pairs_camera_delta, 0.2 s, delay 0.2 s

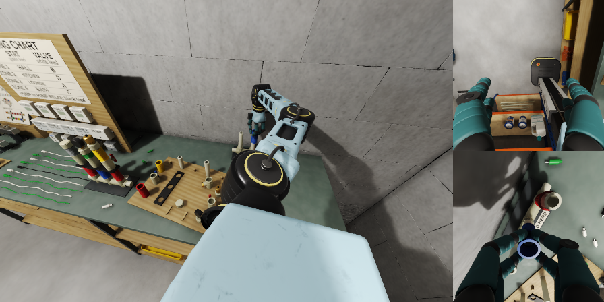R 158 -102 827, 1 74 67, 33 63 -70, 4, tips 19 -9 130, 19 11 131, -19 13 130, -19 -12 131. L -301 379 -16, 0 73 68, 27 -66 71, 112, tips 19 66 131, 19 -66 131, -19 -66 131, -19 66 131. Base. Head -74 43. Camera 663, 0 -73 -68

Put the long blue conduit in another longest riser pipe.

R: position x=+0 y=+35 z=+33 rotation rx=+0.1 ry=-0.1 rz=+0.0 grip=-4 thumb thumb_x=-1 thumb_y=+9 thumb_z=-4 index index_x=+0 index_y=-14 index_z=-6 middle middle_x=+0 middle_y=-14 middle_z=-6 ring ring_x=+0 ring_y=+15 ring_z=-6 | L: position x=+0 y=+0 z=+0 | head pan=+0.2 tilt=+0.0
